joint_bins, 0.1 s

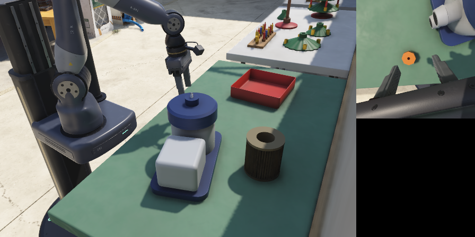R joints -45 16 104 -6 53 -151, 338 251 129, 14 3 -99, 32 -95 2, 63. Torso joints 412. Camera 903 -472 605, -54 64 -55, 79 61 -6

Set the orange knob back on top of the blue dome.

128 138 127 133 125 120 145 128
